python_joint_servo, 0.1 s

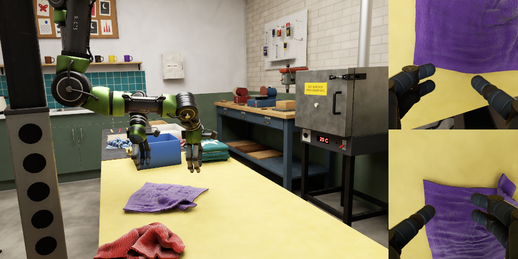R joints 17 -18 102 38 -65 107, 386 -248 920, 4 -1 -100, -72 -70 -2, 44, tips 0 -32 145, 12 30 146, -12 30 146. L joints -54 -9 95 38 -77 96, 232 -94 919, 5 -1 -100, -66 -75 -2, 44, tips 0 31 145, 12 -30 146, -12 -30 146. Torso joints 840. Base. Camera -122 -1122 1227, 49 85 -17, 86 -50 -4
right.servo_j([0.293, -0.316, 1.782, 0.670, -1.133, 1.875])
right.gripper.move(0.044)
right.move_thumb(0.000, -0.032, 0.145)
right.move_index(0.012, 0.030, 0.146)
right.move_middle(-0.012, 0.030, 0.146)
left.servo_j([-0.941, -0.151, 1.650, 0.670, -1.343, 1.671])
left.gripper.move(0.044)
left.move_thumb(0.000, 0.031, 0.145)
left.move_index(0.012, -0.030, 0.146)
left.move_middle(-0.012, -0.030, 0.146)
torso.move(0.840)
base.move(0.000, 0.000, 0.000)

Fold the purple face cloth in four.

right.servo_j([0.182, -0.264, 1.685, 0.622, -1.000, 2.029])
right.gripper.move(0.045)
right.move_middle(-0.012, 0.031, 0.146)
left.servo_j([-0.810, -0.142, 1.584, 0.693, -1.422, 1.507])
